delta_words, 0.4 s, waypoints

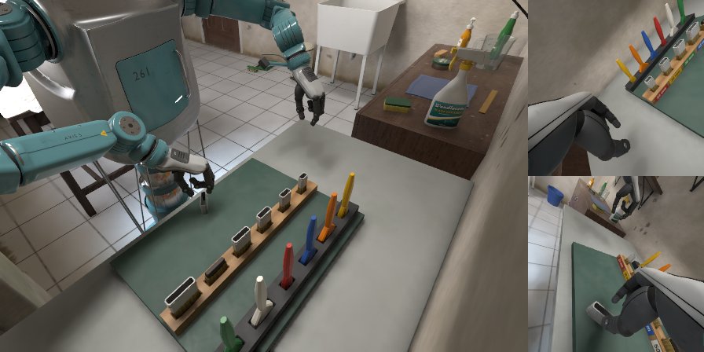R -172 482 489, 6 100 1, 99 -6 11, 16, tips 15 25 124, 15 69 125, 7 43 74. L 113 404 692, 0 100 0, -65 0 76, 14, tips 15 -26 124, 15 -68 125, 6 -43 74. Base. Camera 562, -2 67 75, 100 3 0

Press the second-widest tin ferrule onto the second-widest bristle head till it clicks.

R right 5 down 27 tipaway 0 close 1t500501500i500500500m500500500 L right 0 open 1t500500500i500500500m500500500
